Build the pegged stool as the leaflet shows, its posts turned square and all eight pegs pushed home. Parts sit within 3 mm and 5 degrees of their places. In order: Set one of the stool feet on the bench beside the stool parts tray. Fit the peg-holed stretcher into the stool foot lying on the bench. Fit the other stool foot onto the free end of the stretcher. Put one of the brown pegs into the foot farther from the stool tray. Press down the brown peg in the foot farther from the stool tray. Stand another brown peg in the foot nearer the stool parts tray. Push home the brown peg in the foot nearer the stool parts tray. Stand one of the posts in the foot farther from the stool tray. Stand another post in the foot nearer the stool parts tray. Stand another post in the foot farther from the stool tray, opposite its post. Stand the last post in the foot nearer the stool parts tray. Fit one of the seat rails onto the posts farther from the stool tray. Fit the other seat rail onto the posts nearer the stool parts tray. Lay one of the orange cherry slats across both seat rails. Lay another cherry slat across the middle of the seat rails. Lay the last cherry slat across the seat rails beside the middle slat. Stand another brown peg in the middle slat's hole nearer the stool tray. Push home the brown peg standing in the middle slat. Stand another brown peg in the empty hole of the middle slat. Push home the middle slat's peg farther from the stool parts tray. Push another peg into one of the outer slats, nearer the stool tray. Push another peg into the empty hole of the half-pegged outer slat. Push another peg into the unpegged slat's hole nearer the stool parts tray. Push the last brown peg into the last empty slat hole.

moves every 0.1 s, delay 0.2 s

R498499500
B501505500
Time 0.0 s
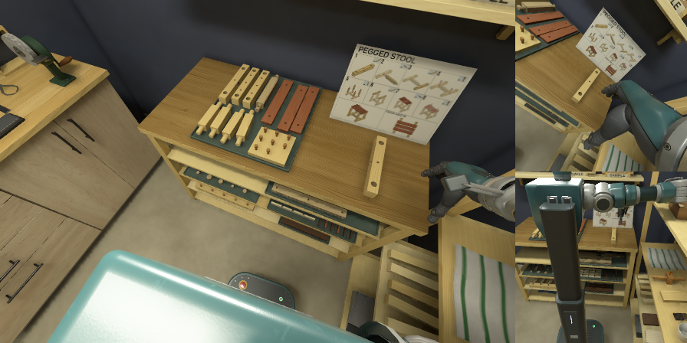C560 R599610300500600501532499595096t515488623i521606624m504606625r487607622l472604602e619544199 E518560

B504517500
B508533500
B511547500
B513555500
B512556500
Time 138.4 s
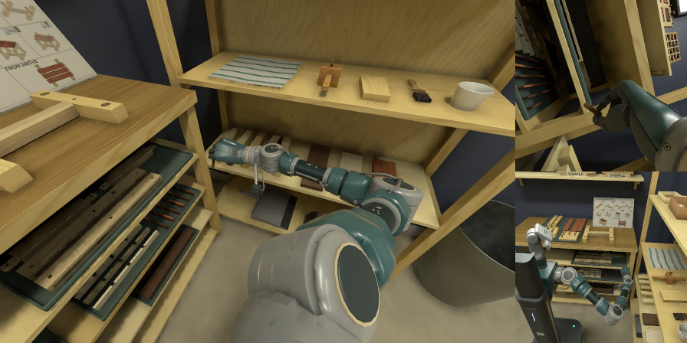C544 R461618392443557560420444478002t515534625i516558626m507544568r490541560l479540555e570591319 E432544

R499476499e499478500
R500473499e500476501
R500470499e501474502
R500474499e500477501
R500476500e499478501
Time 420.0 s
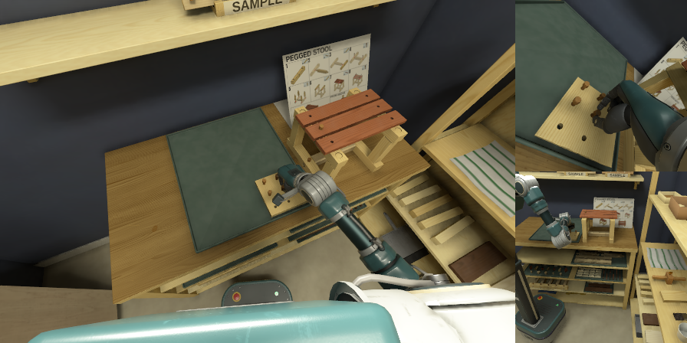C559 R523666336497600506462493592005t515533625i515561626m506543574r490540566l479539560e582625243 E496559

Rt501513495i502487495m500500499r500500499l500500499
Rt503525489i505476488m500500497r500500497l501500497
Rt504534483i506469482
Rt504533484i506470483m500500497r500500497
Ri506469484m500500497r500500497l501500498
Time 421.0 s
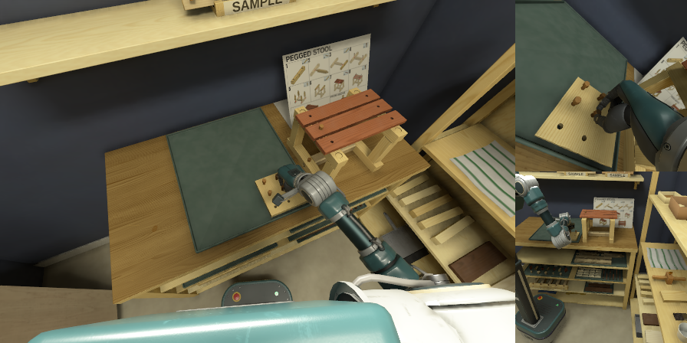C559 R523666336497600506462493592000t514536624i516558625m506544568r490540560l479539555e582625243 E496559

R500473500
R501466501
R505461506501500500500t506531485m500501498r500501499l500501499
R511456512502501500500
R516453516
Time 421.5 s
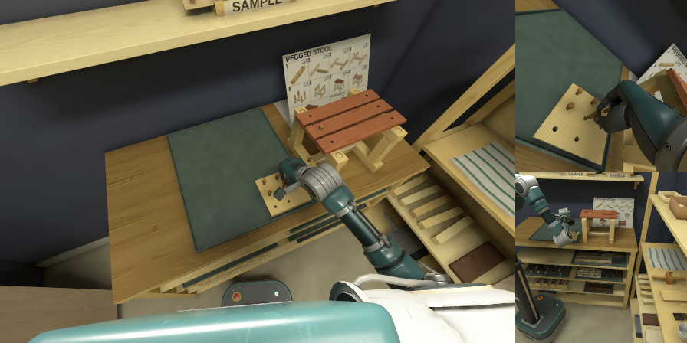C559 R523655336497600507462493592000t514536624i516558625m507544565r490541557l479540552e584624245 E496559

R519452518502501501500r499501499l500501499
R519452519502501501500
R519452519502502501500
R519451519502502501500
R520452520502502501500
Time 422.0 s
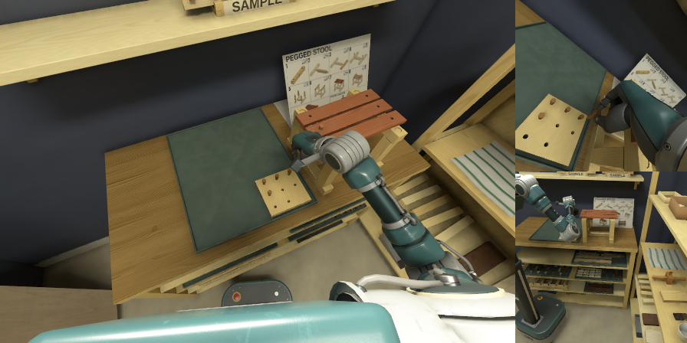C559 R532632345496599510464489593000t515536624i516558625m507545563r490542556l478542551e590618255 E496559

R523455521502502500500
R527458522502502500500
R532463524502503500500
R536468526501503501500
R540476527500504500500
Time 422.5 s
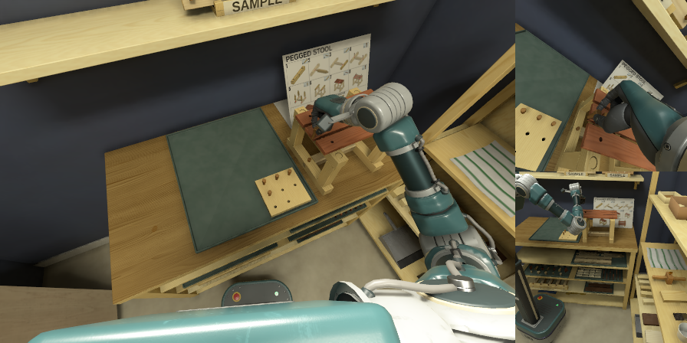C559 R544610355495599514467486593000t515536624i516558625m507545563r490542556l478542551e595609267 E496559

R544484527500504500500e506486510
R546493526500504499500
R547499526499504499500
R548504526499504499500
R548506525499505499500
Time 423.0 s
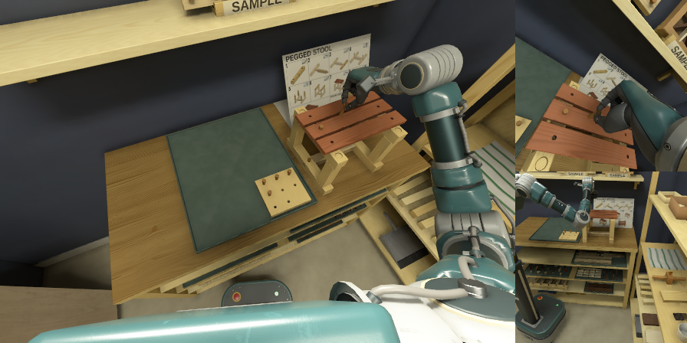C559 R565601369496599513473486595000t515536624i516558625m507545563r490542556l478542551e598601273 E496559

R548507525498505498500
R547507525498504498500
R546508524498504499500
R544508522499504499500
R537508518499504499500
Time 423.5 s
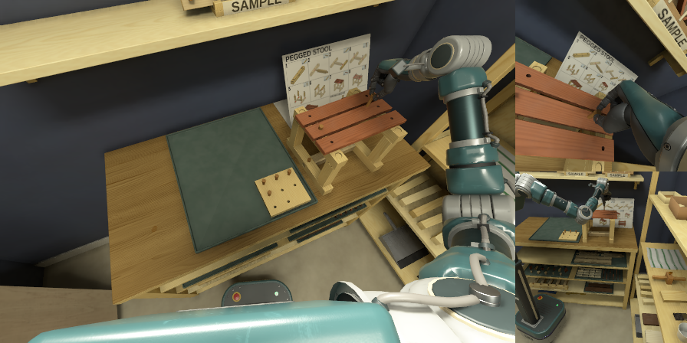C559 R590605382498599510480490597000t515536624i516558625m507545563r490542556l478542551e600594279 E496559

R526509513
R514507507
hold
R500500499501501499500
hold
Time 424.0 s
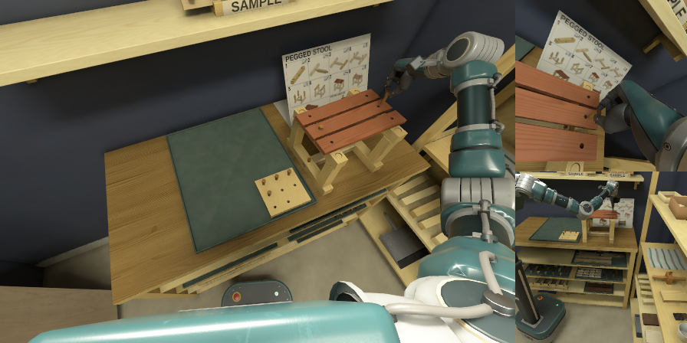C559 R604609389498600508483492598000t515536624i516558625m507545563r490542556l478542551e598590285 E496559

R499499498
hold
hold
R497501499499500500500t507531485r500501500
R496502500
R495503500499500500500
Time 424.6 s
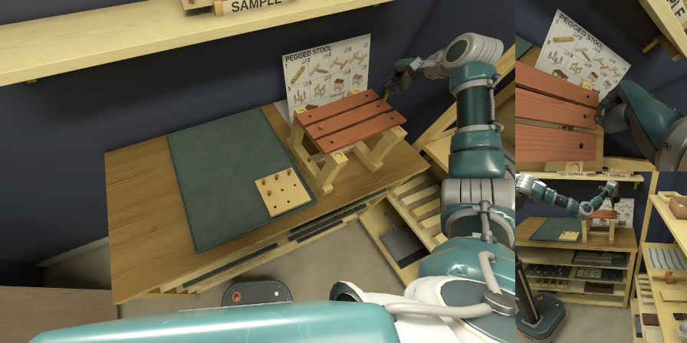C559 R604609390499600509484491598000t515536624i516558625m507545563r490542556l478542551e598590285 E496559

R496503500499500500500
hold
R498500499t502531485
hold
hold
